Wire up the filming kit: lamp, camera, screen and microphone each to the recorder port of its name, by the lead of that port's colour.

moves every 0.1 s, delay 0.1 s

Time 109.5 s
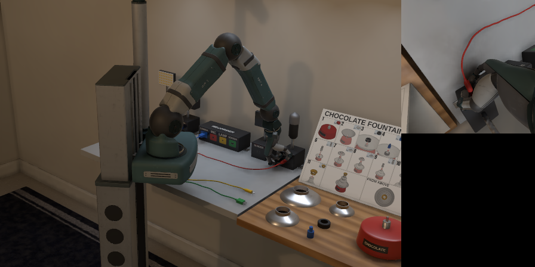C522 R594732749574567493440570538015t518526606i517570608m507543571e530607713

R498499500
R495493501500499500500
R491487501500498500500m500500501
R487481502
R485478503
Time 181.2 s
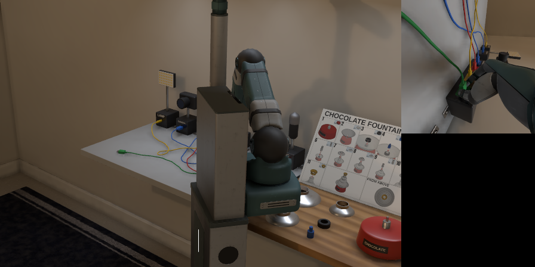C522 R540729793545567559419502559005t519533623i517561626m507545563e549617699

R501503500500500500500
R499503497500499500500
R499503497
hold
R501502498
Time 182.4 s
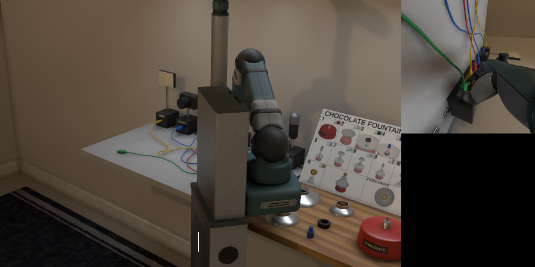C522 R540729792544567559419502559010t518530623i516565626m507545563e549617699

Rt498495500i499505499m500499506
Ri499500500m500500506
R500500499t499500500i500499500m500500506
R498495496m500499505
R495488493500499500500t499500501
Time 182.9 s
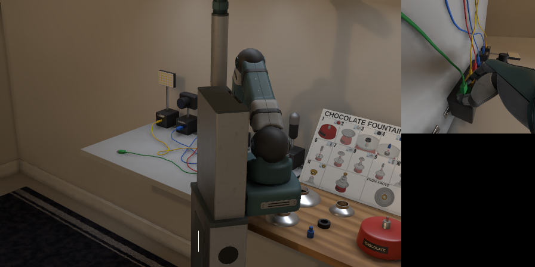C522 R540729791544567559419502559020t516523624i515571625m507544572e549617699

R493482491
R494479489500499500500
R503482481500501502500
R515486473500505504500
R526493467499508506500
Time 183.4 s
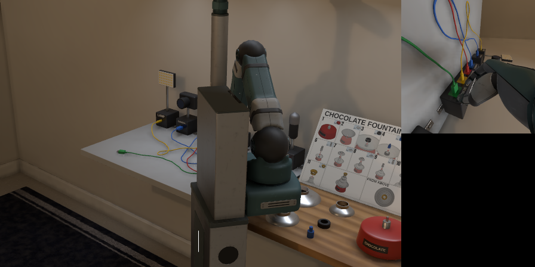C522 R539720784543568559419500559019t515523625i515571625m507543574e549609693

R532499464499510506500
R536502463499511506500
R537502462499511507500
R537502463499512507500
R537502463500512507500
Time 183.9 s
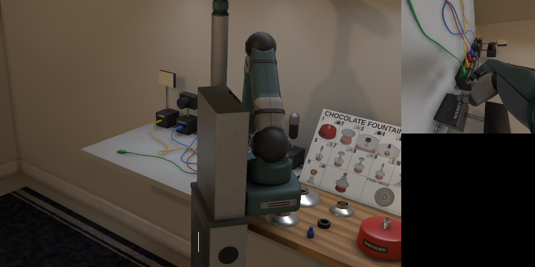C522 R555719765544574550431492572019t515523625i515571625m507543574e555600686

R537502463500513507500
R537502462500513507500
R536502464500513506500
R533502468500512505500
R526502475500510504500
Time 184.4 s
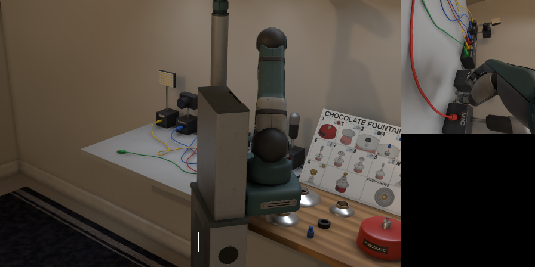C522 R573719747545579541451485586019t515523625i515571625m507543574e563596681

R519502482500507503500
R511502491500504501500
hold
hold
hold
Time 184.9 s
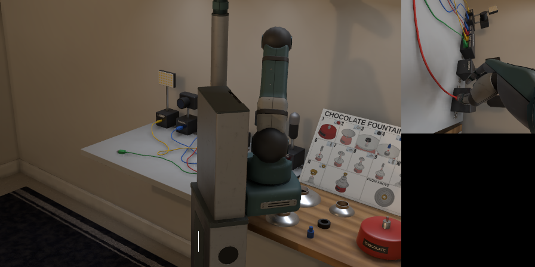C522 R579720740546581537459483589019t515523625i515571625m507543574e567595679

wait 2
B500500502
B499500507
B497500516
B494500526
B492500536
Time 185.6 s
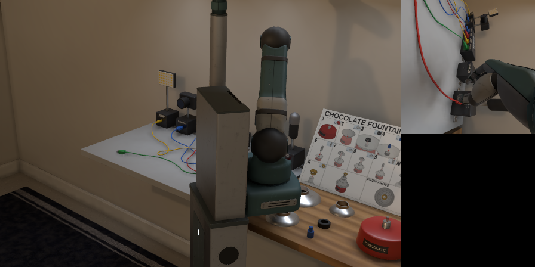C522 R575720741545581538456483588019t515523625i515571625m507543574e566595679

R499501499 B491500544
B489499552
R499501500 B488499559
B486499566
B485499571
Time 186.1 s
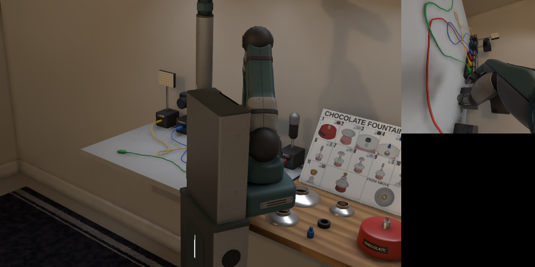C522 R549720743537581545441483579019t515523625i515571625m507543574e552595680

B483499576
R499501500500500500500 B483499581
B482499584
B482498587
B481498587
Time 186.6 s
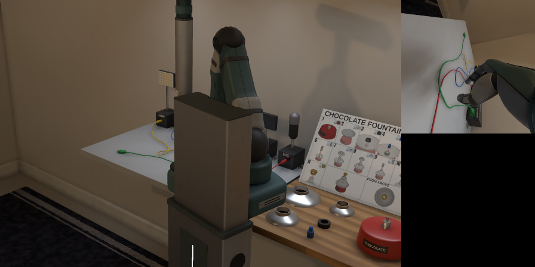C522 R508720736523581554422483560019t515523625i515571625m507543574e529595677

R500500499 B482498588
B482498585
B482498584
B482498581
B484499577
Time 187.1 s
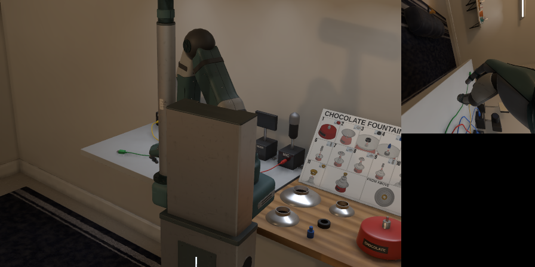C522 R467720716506581558407483533019t515523625i515571625m507543574e505595665

B485499571
B486499565
B487499560
B489499553
R501502501 B491499544
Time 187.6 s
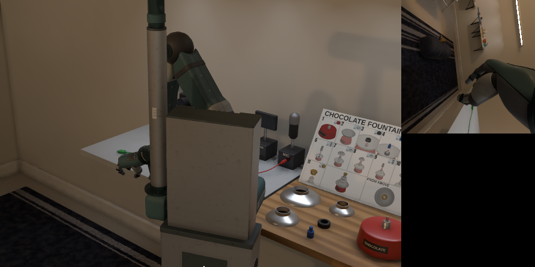C522 R441720692492581558402483510019t515523625i515571625m507543574e489595652

B493499536
B494499527
B496499518
R501501500 B498499509
R501501501 B500499506
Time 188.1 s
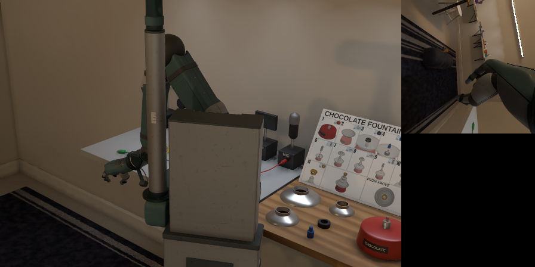C522 R432720680486581557401483500019t515523625i515571625m507543574e483595644

B501499511
B501499521
B501499532
R500501499 B501499541
B502499550
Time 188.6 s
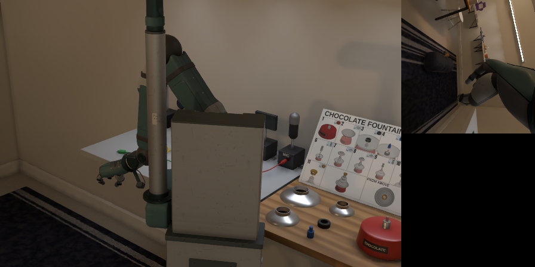C522 R427720674482581556402483493019t515523625i515571625m507543574e481595642

B502500558
R499501500 B503500565
B503500571
R500501499 B503500576
B503500581
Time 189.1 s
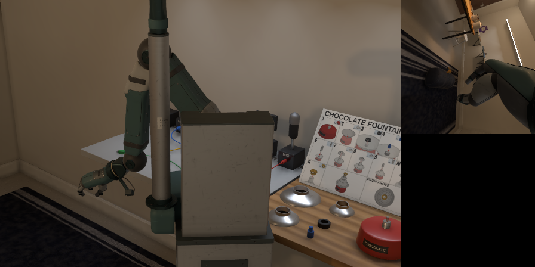C522 R413720652470581551406483472019t515523625i515571625m507543574e473595633

B503500584
R500501500 B503500586
B504500587
B504500587
B504499586
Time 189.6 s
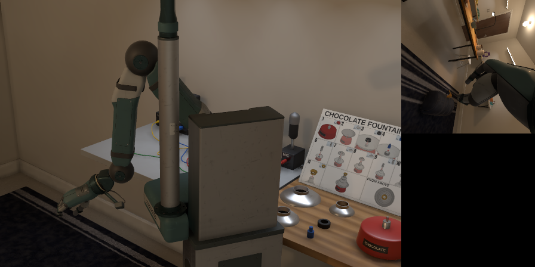C522 R403720619457581540418483445019t515523625i515571625m507543574e466595619

B503499584
B503499580
B503499575
B503499568
B503499562
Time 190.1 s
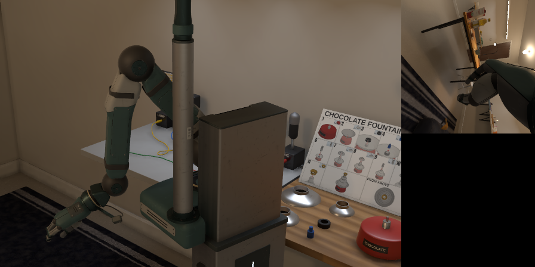C522 R403720586447581526437483424019t515523625i515571625m507543574e464595603

R500501500 B503499554
B502499545
R500501501 B502499536
B502499527
R500501501 B501499517
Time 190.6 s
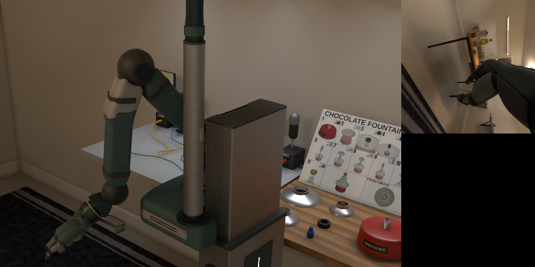C522 R408720567444581517450483415019t515523625i515571625m507543574e465595593

hold
R500501500
hold
hold
hold
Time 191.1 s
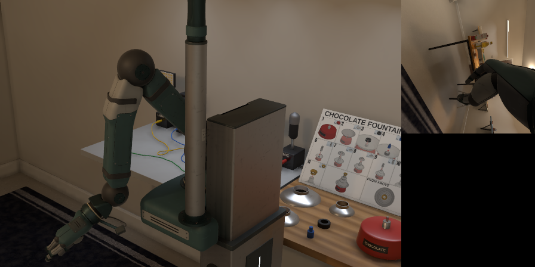C522 R408720565443581516452483414019t515523625i515571625m507543574e465595592

hold
R497500507499503499500 B500500500
R493499515497507498500
R488498525494511498500
R486498533493515497500
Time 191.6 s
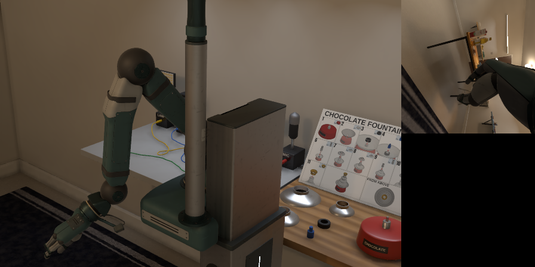C522 R406719569446582517446482418019t515523625i515571625m507543574e465594593

R485498538492517497500
R486498541492517497500
R487498543492518498500
R488499544492518498500
R489500545492518499500
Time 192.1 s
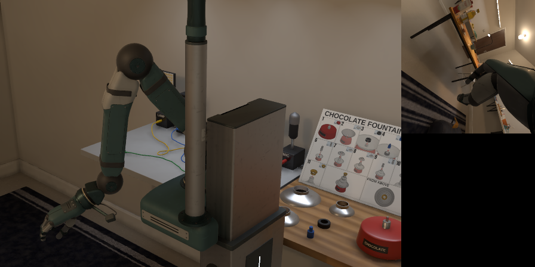C522 R400718588456588519424474440019t515523625i515571625m507543574e463593603

R490500546492518499500
R491501547492518499500
R492501548492518499500
R493501549492518500500
R494501549492518500500
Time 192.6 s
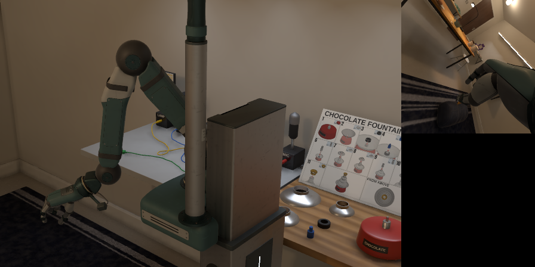C522 R395718611464591518409469471019t515523625i515571625m507543574e461593613

R495501550492518501500
R497501550492518501500
R498501551492518501500
R499502551492518502500
R500502551492518502500
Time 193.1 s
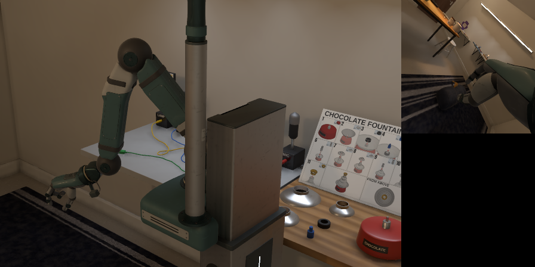C522 R393718635468593515406466506019t515523625i515571625m507543574e460594624

R502502552492518502500
R503502553492518503500
R504502554493518503500
R504503554493518503500
R506503553492518504500
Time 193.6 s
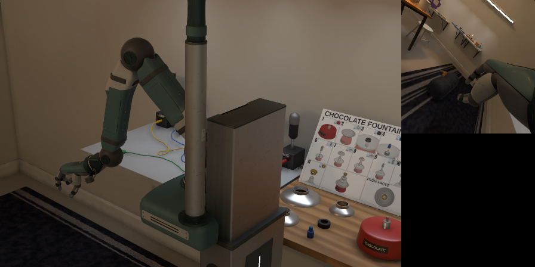C522 R393718660467594511415466540019t515523625i515571625m507543574e461596635

R508503554492518505500
R509503555493518505500
R510503555493517505500
R511503555493517505500
R513504555493517505500
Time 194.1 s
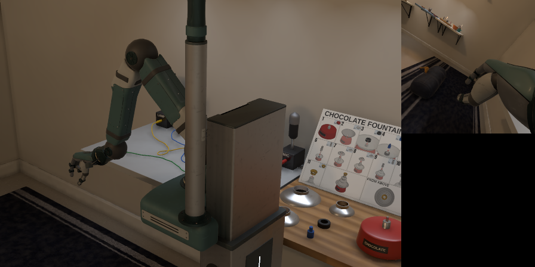C522 R397720687463592508435467568019t515523625i515571625m507543574e463599647

R515504555493517506500
R516504556493517507500
R517504556493517507500
R519505555493517507500
R520505555494517508500
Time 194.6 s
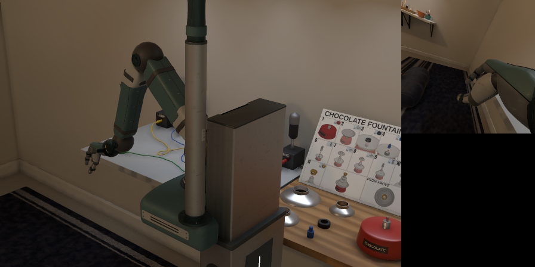C522 R403721715455589509462472588019t515523625i515571625m507543574e466604659

R522506555494517508500
R523505555494517508500
R524505554494517509500
R525506554494516509500
R527507553495516509500
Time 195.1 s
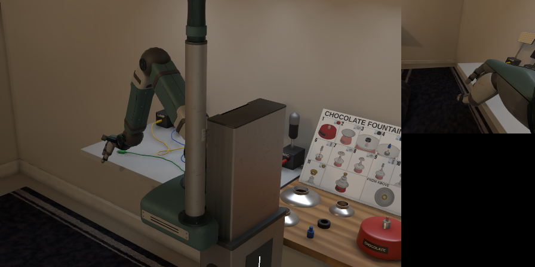C522 R413723742445583513494480598019t515523625i515571625m507543574e471611671

R528507552495516509500
R530508550495516509500
R531508549495515509500
R532509546496515510500
R532509542497514509500
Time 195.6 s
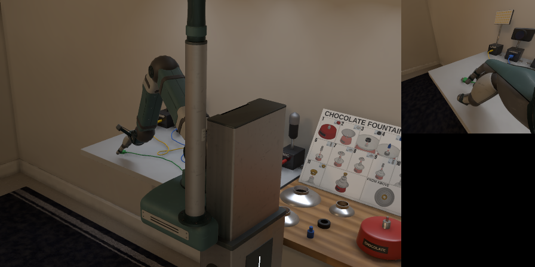C522 R426726768437575521523492597019t515523625i515571625m507543574e477620681

R526508531498511507500
R519506521498508505500
R511504511
hold
hold
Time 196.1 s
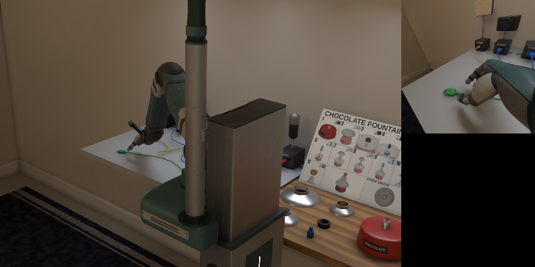C522 R435729780434569528537498593019t515523625i515571625m507543574e481627688

hold
R494503503500499499500
R486505506500497498500
R480508508499496497500
R480509508499496496500
R484511506499496497500
